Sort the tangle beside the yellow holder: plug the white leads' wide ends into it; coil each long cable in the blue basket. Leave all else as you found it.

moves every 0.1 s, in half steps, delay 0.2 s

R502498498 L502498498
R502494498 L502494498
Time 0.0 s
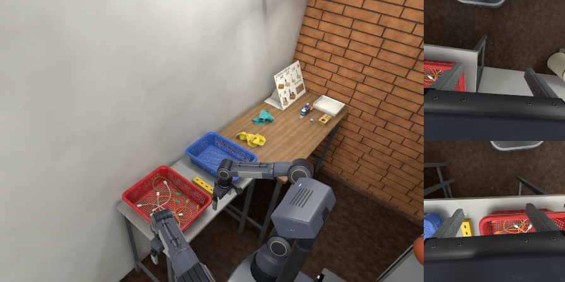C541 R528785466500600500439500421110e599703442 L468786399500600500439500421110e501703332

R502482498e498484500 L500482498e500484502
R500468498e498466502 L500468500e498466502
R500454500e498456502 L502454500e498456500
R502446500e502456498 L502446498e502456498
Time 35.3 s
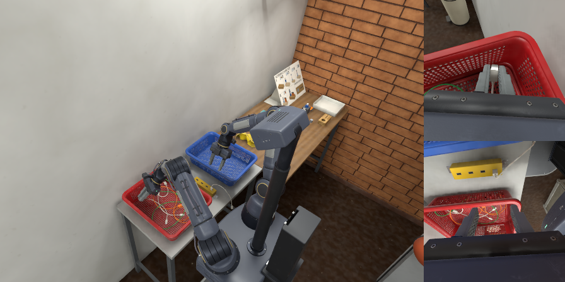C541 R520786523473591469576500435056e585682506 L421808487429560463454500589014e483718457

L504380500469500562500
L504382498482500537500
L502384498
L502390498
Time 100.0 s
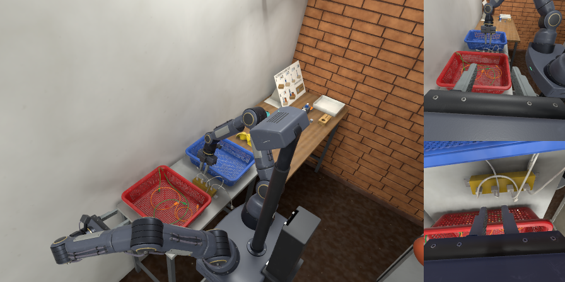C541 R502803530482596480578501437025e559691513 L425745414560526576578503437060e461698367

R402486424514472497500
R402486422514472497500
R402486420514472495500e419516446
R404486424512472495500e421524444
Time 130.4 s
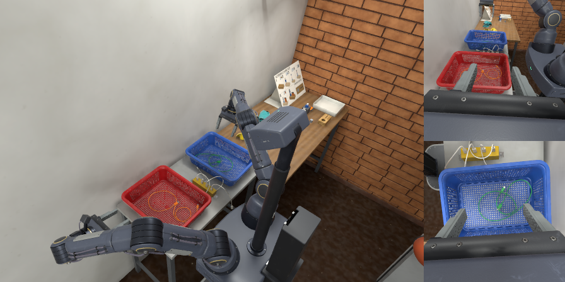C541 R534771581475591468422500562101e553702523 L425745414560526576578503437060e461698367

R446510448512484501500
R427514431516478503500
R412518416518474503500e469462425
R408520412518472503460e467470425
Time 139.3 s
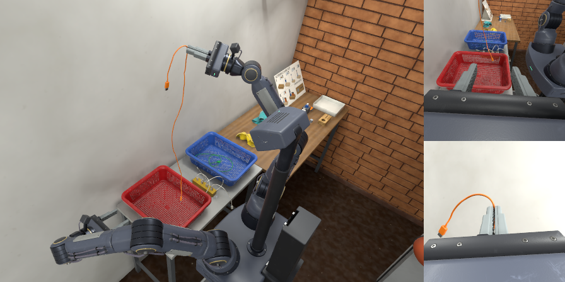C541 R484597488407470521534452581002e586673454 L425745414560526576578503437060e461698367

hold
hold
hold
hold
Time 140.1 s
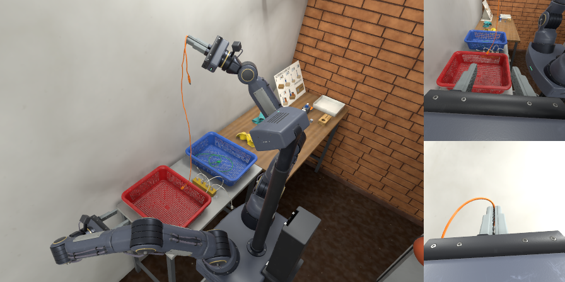C541 R484593487410462520538453580002e585673455 L425745414560526576578503437060e461698367

hold
R504500502
hold
hold
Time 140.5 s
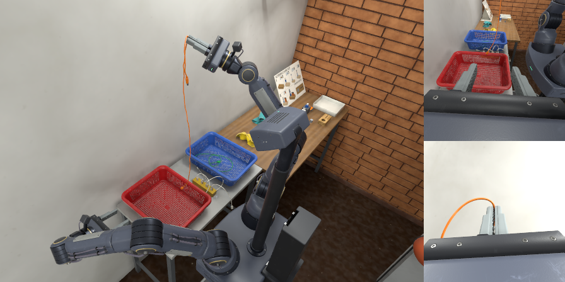C541 R484593487410462520538453580002e586673455 L425745414560526576578503437060e461698367

hold
hold
hold
hold
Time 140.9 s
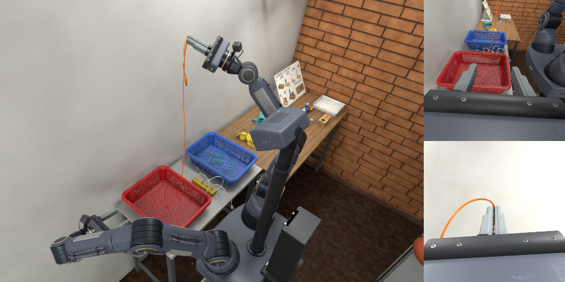C541 R484593487410462520538453580002e586673455 L425745414560526576578503437060e461698367

hold
hold
hold
hold
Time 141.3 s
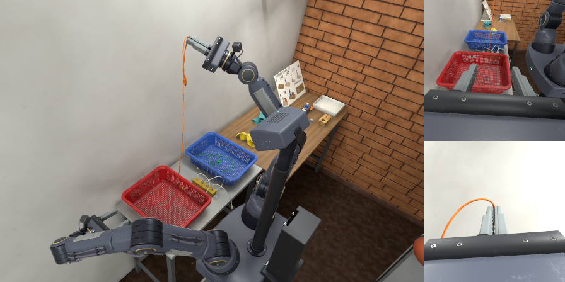C541 R484593487410462520538453580002e586673455 L425745414560526576578503437060e461698367

hold
hold
hold
hold
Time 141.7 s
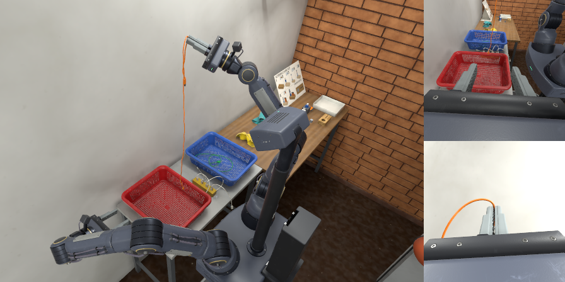C541 R484593487410462520538453580002e586673455 L425745414560526576578503437060e461698367

hold
hold
hold
hold
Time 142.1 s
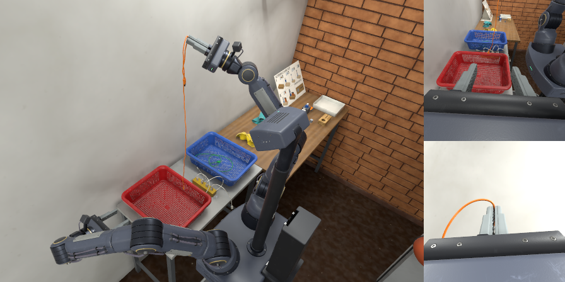C541 R484593487410462520538453580002e586673455 L425745414560526576578503437060e461698367

hold
R517498513498502498500
R533496528496508496500
R556492551494516496500
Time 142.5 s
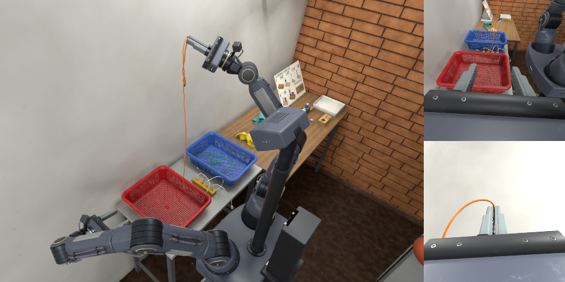C541 R485593488410463521538453580002e586673455 L425745414560526576578503437060e461698367

R575490571496524496500
R586492584496530496500
R588494588496534498500
R588496586496538498500
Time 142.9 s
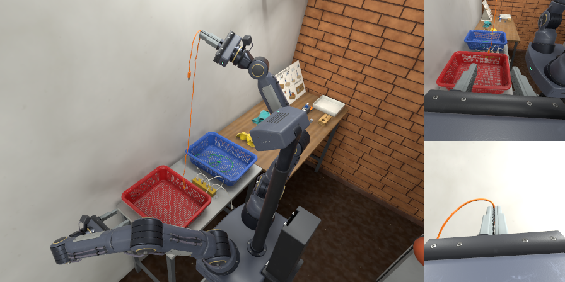C541 R499592503413467537549455574002e590673454 L425745414560526576578503437060e461698367

R590498588494540498500
R588500588494542498500
R586502584496546498500
R588502586496552500500
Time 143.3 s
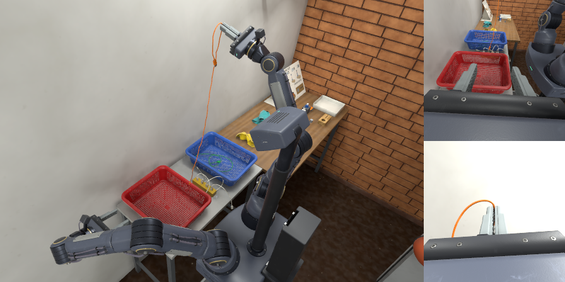C541 R518591522427470562568456559002e589674452 L425745414560526576578503437060e461698367

R588502586496556502500
R588502588500554504500
R590502588504550506500
R592502588508540506500
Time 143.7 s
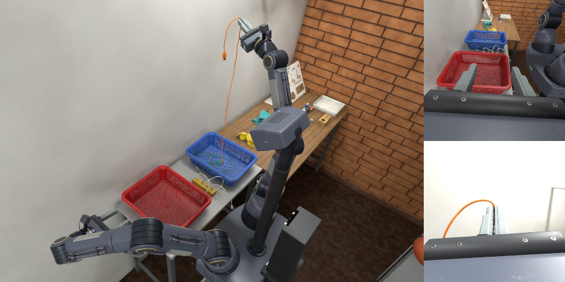C541 R537592541458471586586458528002e579674451 L425745414560526576578503437060e461698367

R590502588508528506500
R590502586508520504500
R584502578506514504500
R561500557502508502500
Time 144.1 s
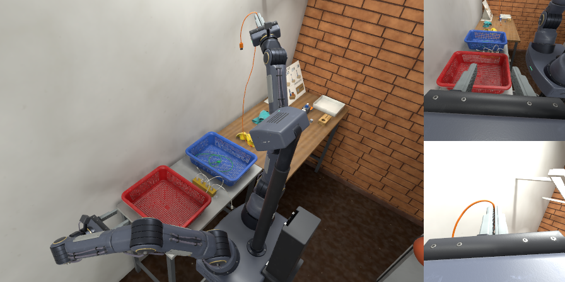C541 R556592560480464591592460504002e577673457 L425745414560526576578503437060e461698367

R540500534
R521500515
hold
hold
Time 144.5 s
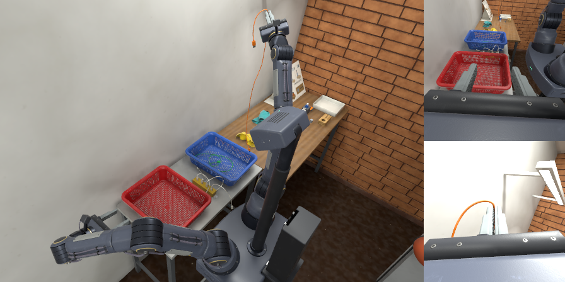C541 R565593569483464592592461501002e580673464 L425745414560526576578503437060e461698367

hold
hold
hold
hold
